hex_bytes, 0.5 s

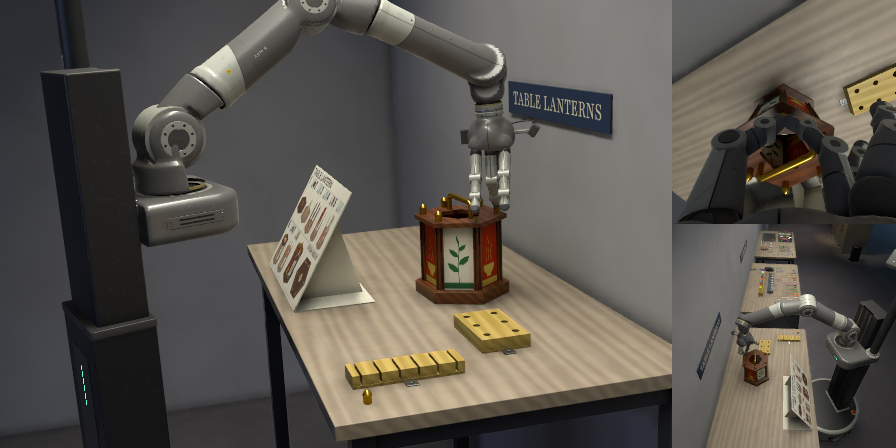R 327 393 1833, 6 100 -2, -29 0 -96, 0, tips 0 -10 175, 30 114 165, 0 9 178, -30 114 166. Base. Camera 614, -1 23 97, 100 6 0

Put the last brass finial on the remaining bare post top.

810802731800800800FFF80080C7F98008107F98007D87EF800800800800800800
